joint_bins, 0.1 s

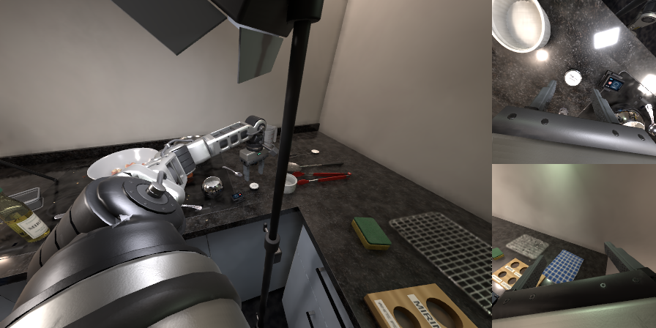R joints 92 134 -21 136 -62 68 1, 223 -380 492, 95 -12 -29, 2 -91 42, 110. L joints 43 65 -31 76 -111 99 -87, 438 511 75, 0 -1 -100, -100 -7 0, 66. Torso joints 479. Base. Head 55 32. Camera 91 73 474, 49 69 -53, 82 -57 0

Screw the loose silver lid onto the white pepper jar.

125 125 128 127 130 128 129 255 126 127 127 127 127 125 128 153 128 128 128 128 128 128
